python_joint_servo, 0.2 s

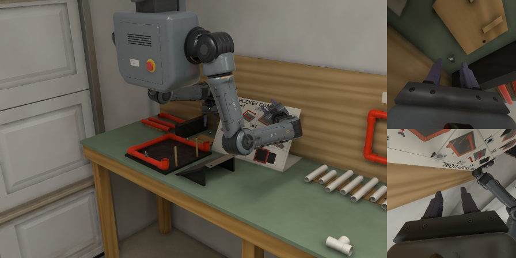R joints -2 14 9 92 -61 18 -26, 505 -156 286, 58 81 11, -63 53 -57, 44. L joints 27 5 -5 58 4 -79 39, 594 296 69, 9 12 -99, -65 76 4, 43. Torso joints 668. Base. Camera -1010 -1184 873, 66 66 -36, 70 -71 -4
right.servo_j([-0.042, 0.252, 0.156, 1.602, -1.062, 0.323, -0.458])
right.gripper.move(0.044)
left.servo_j([0.468, 0.084, -0.085, 1.004, 0.069, -1.383, 0.682])
left.gripper.move(0.043)
torso.move(0.668)
base.move(0.000, 0.000, 0.000)

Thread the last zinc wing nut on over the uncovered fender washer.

left.servo_j([0.476, 0.087, -0.028, 0.991, -0.073, -1.388, 0.535])
